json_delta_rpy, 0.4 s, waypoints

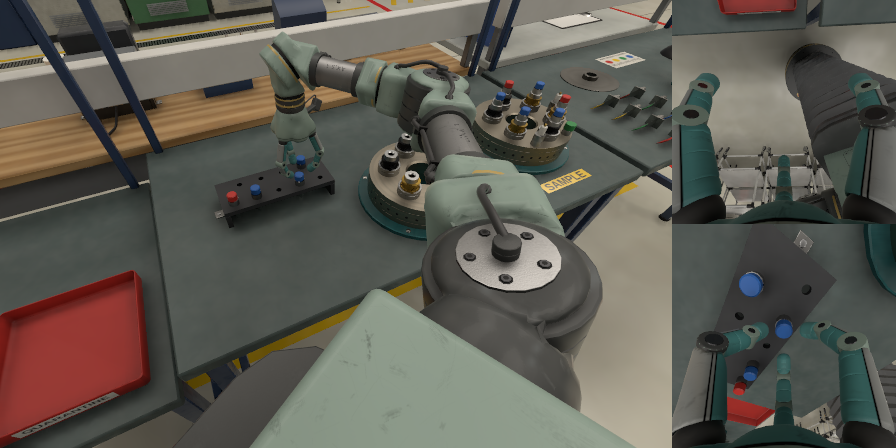R 509 -495 99, -1 1 -100, -91 42 1, 41, tips 0 -28 147, 25 15 147, -25 14 147. L 355 126 365, 0 0 -100, 0 -100 0, 142, tips 0 82 147, 71 -41 147, -71 -41 147. Base. Head -53 49. Camera 73 -64 582, 39 -53 -75, -80 -60 0

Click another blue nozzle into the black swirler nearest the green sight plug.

{"right": {"position": {"x": -0.6, "y": -0.6, "z": -21.4}, "rotation": {"roll": 0.0, "pitch": -0.3, "yaw": 0.0}, "grip": 0.20, "thumb": {"thumb_x": 0.0, "thumb_y": 7.2, "thumb_z": 0.0}, "index": {"index_x": -6.9, "index_y": -4.1, "index_z": 0.1}, "middle": {"middle_x": 6.8, "middle_y": -3.2, "middle_z": 0.1}}, "left": {"position": {"x": 0.1, "y": 0.1, "z": -0.1}}, "base": {"forward": 0.0, "left": -0.1, "turn_left": 0.0}}
